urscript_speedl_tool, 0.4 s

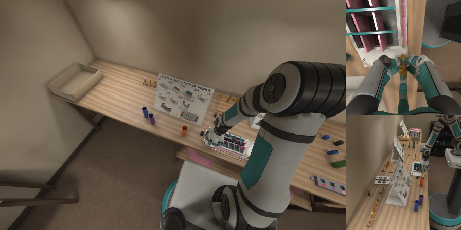R 262 801 322, 0 100 0, -98 0 -19, 19, tips 0 -17 147, 17 -5 147, 10 14 147, -11 14 147, -18 -6 146. Base. Camera 1676, 0 83 55, 100 0 0

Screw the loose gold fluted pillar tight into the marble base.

speedl(in_tool([-0.001, 0.000, 0.000, 0.00, 0.00, 0.89]), a=5)
rq_move(251)
set_thumb([0.000, 0.005, -0.003])
set_index([-0.017, 0.005, -0.002])
set_middle([-0.006, -0.006, -0.005])
set_ring([0.005, -0.004, -0.004])
set_little([0.009, 0.004, -0.002])
set_base([0.000, 0.000, 0.000])
